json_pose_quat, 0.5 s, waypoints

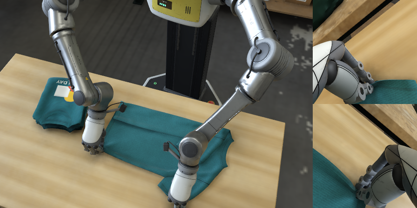R 731 -32 816, -1 0 -100, 99 13 -1, 0, tips 16 36 134, 24 49 134, 8 51 135, -11 51 132. L 787 305 815, -1 1 -100, -99 -13 0, 0, tips 17 -39 133, 25 -49 134, 5 -50 134, -11 -51 131. Base. Camera 1179 422 1908, -54 -26 -80, -43 90 0
{"right": {"position": [0.731, -0.032, 0.816], "rotation": [0.002, -0.661, -0.751, 0.002], "gripper": 0.000, "thumb": [0.016, 0.036, 0.134], "index": [0.024, 0.049, 0.134], "middle": [0.008, 0.051, 0.135], "ring": [-0.011, 0.051, 0.132]}, "left": {"position": [0.787, 0.305, 0.815], "rotation": [0.000, -0.751, 0.660, 0.004], "gripper": 0.000, "thumb": [0.017, -0.039, 0.133], "index": [0.025, -0.049, 0.134], "middle": [0.005, -0.050, 0.134], "ring": [-0.011, -0.051, 0.131]}, "base": [0.000, 0.000, 0.000]}

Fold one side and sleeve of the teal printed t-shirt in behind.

{"right": {"position": [0.730, -0.033, 0.821], "rotation": [-0.006, -0.660, -0.751, -0.006], "thumb": [0.021, 0.076, 0.114], "index": [0.018, 0.030, 0.124], "middle": [0.005, 0.039, 0.128]}, "left": {"position": [0.780, 0.305, 0.842], "rotation": [0.004, -0.751, 0.660, -0.007], "thumb": [0.021, -0.075, 0.115], "index": [0.018, -0.030, 0.124], "middle": [0.005, -0.040, 0.129]}}
